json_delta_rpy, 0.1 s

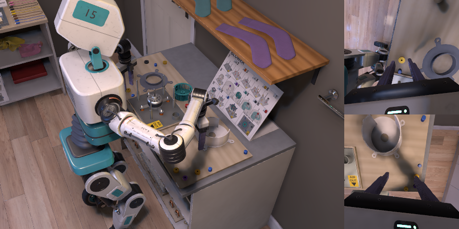R 380 -330 945, 0 0 -100, -11 -99 0, 91. L 290 271 863, 1 0 -100, 91 41 1, 46. Base. Camera -227 -1247 2142, 34 64 -69, 89 -46 0

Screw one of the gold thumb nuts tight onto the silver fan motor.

{"left": {"position": {"x": 0.1, "y": 0.1, "z": -3.0}, "rotation": {"roll": 0.0, "pitch": 0.0, "yaw": -1.0}}}
